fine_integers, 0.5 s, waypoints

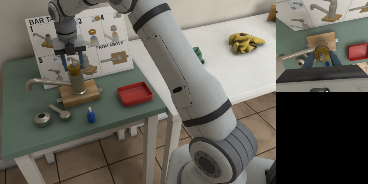R 588 -337 151, 0 0 -100, -86 -51 0, 49. Base. Camera 162 355 687, 18 -74 -65, -97 -24 0
58822,-33698,15072,27264,-15576,4,4935,0,0,0

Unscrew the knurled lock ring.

58890,-33672,15118,28998,-12033,-4,6435,-6,0,0
